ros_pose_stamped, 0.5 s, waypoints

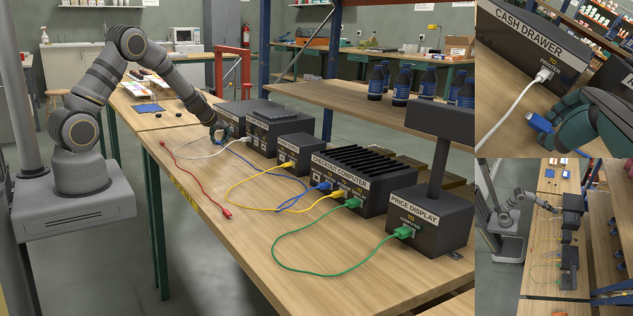R 555 223 15, 4 29 -96, 100 3 5, 21, tips 13 22 104, 18 56 105, 3 54 105. Base. Camera 21 -996 444, 42 84 -35, 89 -45 0
pose: {position: {x: 0.5555, y: 0.2231, z: 0.0153}, orientation: {x: -0.687, y: -0.711, z: -0.121, w: 0.088}}
gripper: {position: 0.0207}
thumb: {thumb_x: 0.0129, thumb_y: 0.0218, thumb_z: 0.1045}
index: {index_x: 0.0176, index_y: 0.0558, index_z: 0.1051}
middle: {middle_x: 0.0035, middle_y: 0.0545, middle_z: 0.1052}
base: {forward: 0.0000, left: 0.0000, turn_left: 0.000}

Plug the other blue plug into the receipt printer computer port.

pose: {position: {x: 0.5556, y: 0.2228, z: 0.0129}, orientation: {x: -0.687, y: -0.711, z: -0.120, w: 0.087}}
gripper: {position: 0.0000}
thumb: {thumb_x: 0.0130, thumb_y: 0.0233, thumb_z: 0.1046}
index: {index_x: 0.0176, index_y: 0.0539, index_z: 0.1053}
middle: {middle_x: 0.0036, middle_y: 0.0461, middle_z: 0.1052}
